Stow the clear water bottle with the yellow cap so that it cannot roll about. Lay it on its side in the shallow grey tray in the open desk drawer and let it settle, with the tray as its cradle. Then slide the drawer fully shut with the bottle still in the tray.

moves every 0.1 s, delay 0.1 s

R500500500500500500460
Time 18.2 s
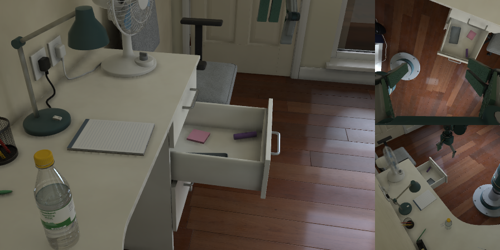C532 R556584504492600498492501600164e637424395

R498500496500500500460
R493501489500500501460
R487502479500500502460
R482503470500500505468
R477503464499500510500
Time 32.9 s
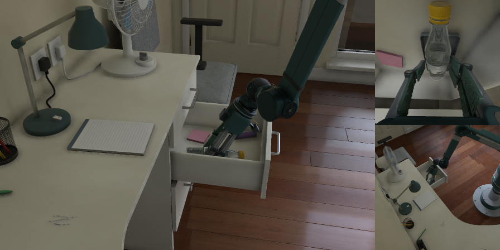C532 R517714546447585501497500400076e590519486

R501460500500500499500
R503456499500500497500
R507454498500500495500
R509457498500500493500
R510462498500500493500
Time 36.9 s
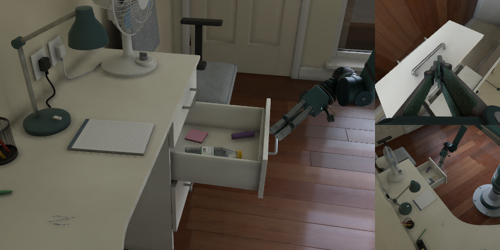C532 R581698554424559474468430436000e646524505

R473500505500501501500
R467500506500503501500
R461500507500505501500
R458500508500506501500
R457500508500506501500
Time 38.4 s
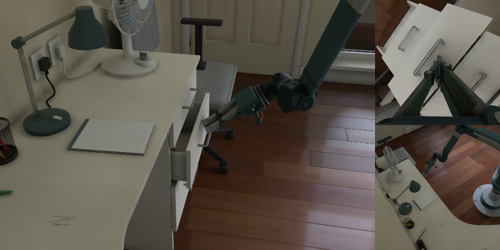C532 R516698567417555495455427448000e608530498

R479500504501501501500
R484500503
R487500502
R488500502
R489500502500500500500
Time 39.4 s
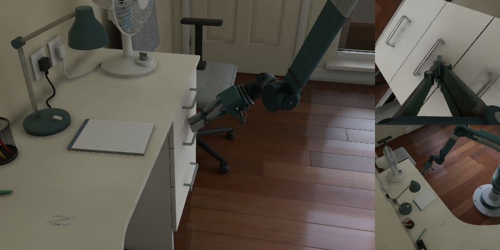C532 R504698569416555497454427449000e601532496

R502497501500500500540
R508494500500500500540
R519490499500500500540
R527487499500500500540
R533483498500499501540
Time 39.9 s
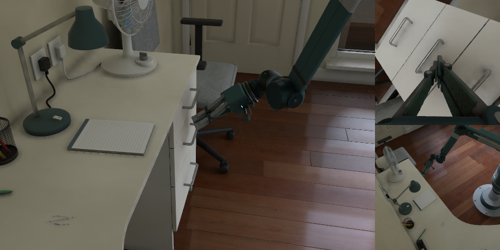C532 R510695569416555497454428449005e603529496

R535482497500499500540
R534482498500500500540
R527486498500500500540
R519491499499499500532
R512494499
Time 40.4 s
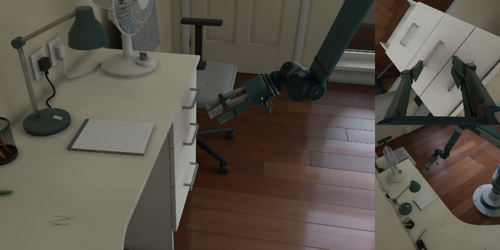C532 R527686567416555498454428448098e614518496

R506497500
hold
hold
hold
R500500500
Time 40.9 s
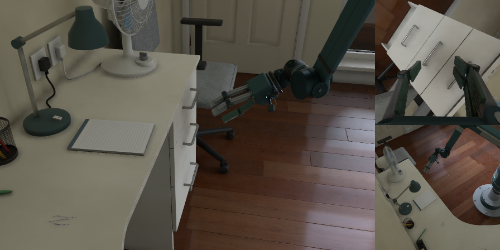C532 R529685567416555497455427448100e616517497

hold
hold
hold
hold
hold
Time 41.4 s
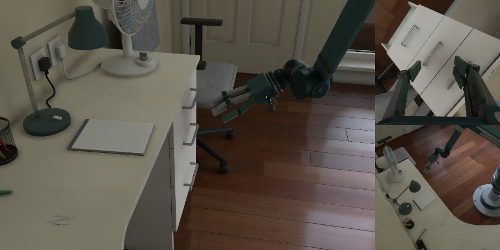C532 R529685567416555497455427448100e616517497

done
